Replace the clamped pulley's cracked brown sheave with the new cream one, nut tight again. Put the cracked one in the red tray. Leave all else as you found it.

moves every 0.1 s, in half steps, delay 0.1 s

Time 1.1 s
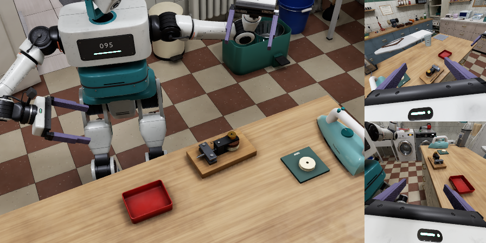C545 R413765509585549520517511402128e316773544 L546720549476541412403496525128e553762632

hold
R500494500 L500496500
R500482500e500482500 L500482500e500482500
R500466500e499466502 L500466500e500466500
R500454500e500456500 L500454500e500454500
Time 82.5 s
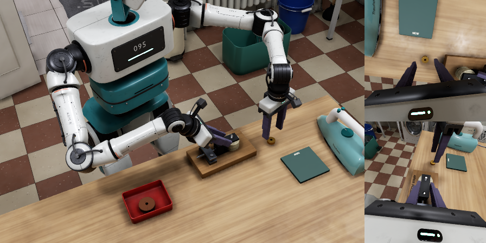C545 R528789509563570532545500411031e415761469 L570795521500600500424500435060e567730596

hold
R500500500500500500521
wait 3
R500498500 L500502500500500500490
R491482495 L502516501
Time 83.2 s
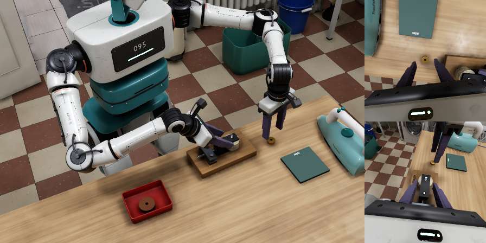C545 R528789509563570532545500411052e415761469 L570795521500600500424500435060e567730596

R478460487 L502534501
R470448464 L499544502
R469448438 L499544502
R471458416 L500536500
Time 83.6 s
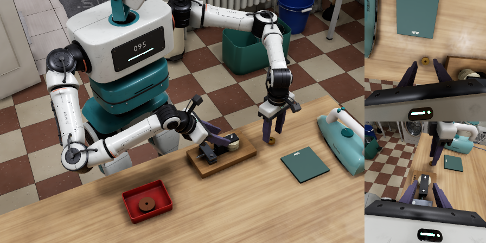C545 R524782505564570532545500411052e412758466 L570801521500600500424500435050e567732596

R474468406 L500528500500500500460
R474472401 L500516500500500500460
R475472400499498502540 L500506500500500500470
R477472401499498502540 L500504500
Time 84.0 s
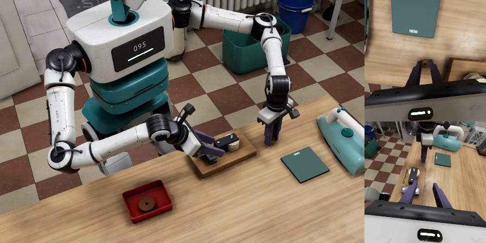C545 R517773482563570532545500411052e404750461 L570807521500600500424500435027e567735596

R478472399500500500540
R475474400500500500540
R475474400499500502540
R477472401499500502530
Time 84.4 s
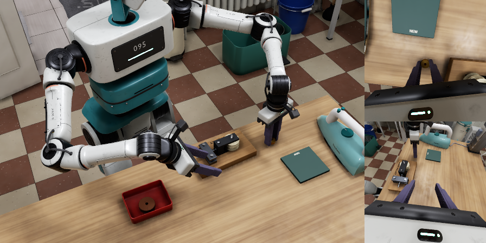C545 R513768463563570533546500411080e403746460 L570807521500600500424500435027e567735596

R478474404
R480478416
R486482434
R493490461
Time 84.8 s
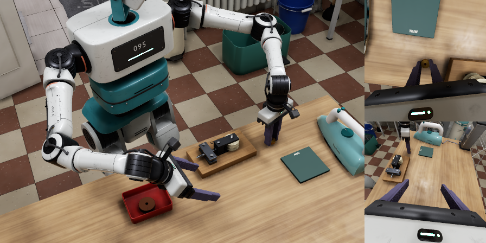C545 R508762442562571533547500412110e406739458 L570807521500600500424500435027e567735596

hold
hold
hold
R500502500500500500500
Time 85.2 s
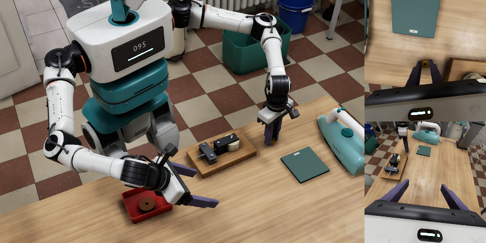C545 R507760437562571533546500411110e408736458 L570807521500600500424500435027e567735596

L500494500500498500500
R501500498 L500472500500496500500
L501442498500492500500
L498416499500490500500
